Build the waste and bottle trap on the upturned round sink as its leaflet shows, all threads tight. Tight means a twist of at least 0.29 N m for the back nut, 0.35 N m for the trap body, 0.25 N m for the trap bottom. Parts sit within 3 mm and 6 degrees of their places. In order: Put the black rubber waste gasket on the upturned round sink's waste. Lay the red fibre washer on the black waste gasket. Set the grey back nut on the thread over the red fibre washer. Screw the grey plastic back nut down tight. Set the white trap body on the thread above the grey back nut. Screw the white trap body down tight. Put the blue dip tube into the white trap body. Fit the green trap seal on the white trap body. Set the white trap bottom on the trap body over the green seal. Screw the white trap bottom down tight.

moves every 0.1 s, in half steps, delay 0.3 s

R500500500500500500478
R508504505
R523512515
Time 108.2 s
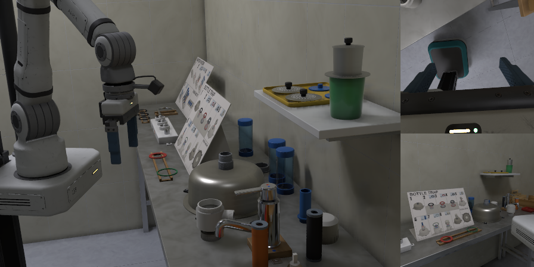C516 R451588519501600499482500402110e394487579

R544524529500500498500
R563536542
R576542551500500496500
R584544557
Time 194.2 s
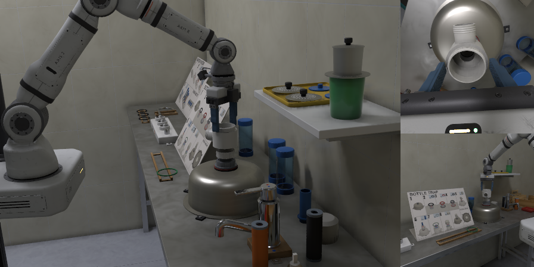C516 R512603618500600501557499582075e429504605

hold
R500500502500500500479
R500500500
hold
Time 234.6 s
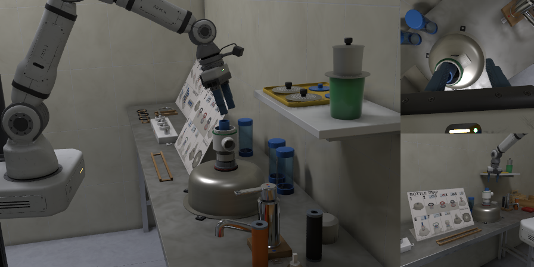C516 R514586600531594489465500406067e412493600

R529558435487510476500
R532558448489508478500
R534558458491508481500
R540560463490508482500
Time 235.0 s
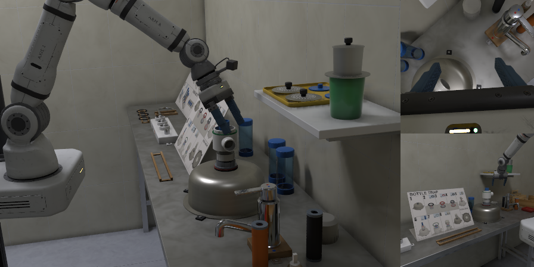C516 R518595582547586478457500410094e414494596

R545562468490508482500
R554566473492506483500
R560570474494504487500
R566570475495502491500
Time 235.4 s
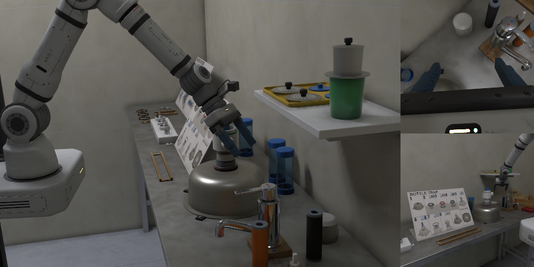C516 R526609571557576468451500413094e427502593

R570568477
R572564476
R576558474
R576550474
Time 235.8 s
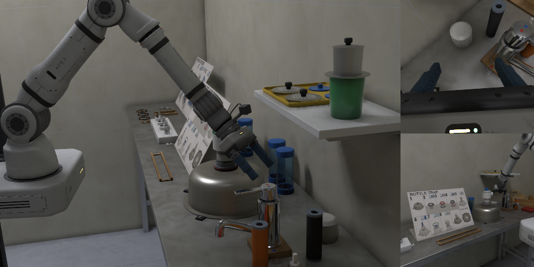C516 R537621566561571464449500414094e439511591

R570542476
R554530477
R537518483
R519508493
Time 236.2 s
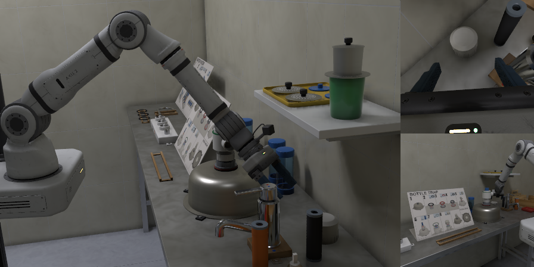C516 R552634560561570464449500414094e451526588

hold
hold
hold
hold
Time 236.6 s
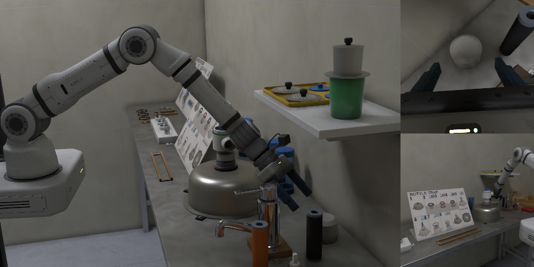C516 R560638557562570464449500414094e456534586

hold
R502498502
hold
hold
hold
